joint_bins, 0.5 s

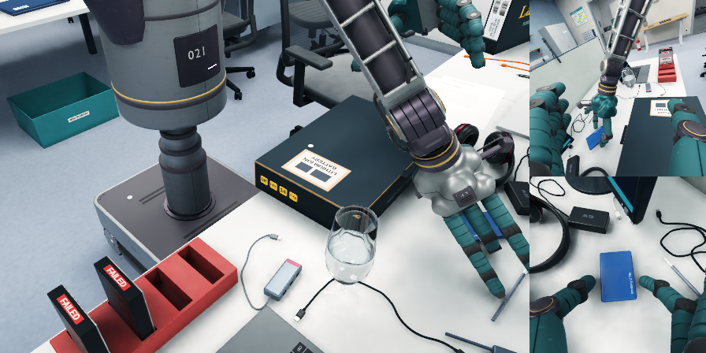R joints -8 83 -11 60 50 20 0, 942 100 758, 37 45 -81, 77 -64 0, 90, tips 0 -61 232, 37 165 206, 0 57 234, -37 165 206. L joints 43 47 15 108 66 53 -87, 699 161 1048, 42 -87 -25, -88 -33 -33, 202, tips 0 120 232, 37 -117 234, 0 -117 234, -37 -117 234. Torso joints 177. Camera 1041 -664 1399, -53 56 -64, 73 69 0

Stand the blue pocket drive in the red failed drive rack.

128 128 129 128 129 127 128 87 128 133 128 128 128 128 128 123 128 128 128 128 128 128 128 128 128 128 128 255 128 128 128 128 128 128 128 128 128 128 128 128 128
